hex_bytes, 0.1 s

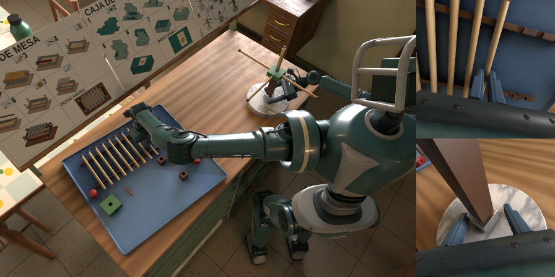R 327 1057 920, -85 52 -6, -7 0 100, 67. L -203 1075 658, 1 100 0, 77 -1 64, 9. Base. Camera 1916, 4 84 54, 100 -4 0

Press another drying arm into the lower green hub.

8008008008008008006537CA80A795800800800FFF800800800
